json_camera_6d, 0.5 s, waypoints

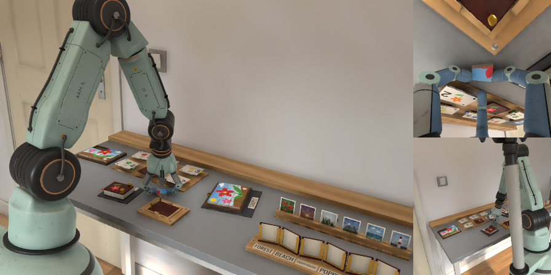R -145 166 1280, -7 81 59, -92 -28 28, 38, tips 0 -27 133, 23 13 133, -24 14 133. Base. Camera 1427, 3 -93 -36
{"arm": {"position": [-0.145, 0.166, 1.280], "rotation": [-0.392, 0.519, -0.760, -0.917, -0.280, 0.282], "gripper": 0.038, "thumb": [0.000, -0.027, 0.133], "index": [0.023, 0.013, 0.133], "middle": [-0.024, 0.014, 0.133]}, "base": [0.000, 0.000, 0.000]}

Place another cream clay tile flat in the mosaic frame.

{"arm": {"position": [-0.145, 0.166, 1.280], "rotation": [-0.392, 0.519, -0.759, -0.918, -0.280, 0.282], "gripper": 0.019, "thumb": [0.000, -0.024, 0.131], "index": [0.019, 0.011, 0.131], "middle": [-0.019, 0.012, 0.131]}, "base": [0.000, 0.000, 0.000]}
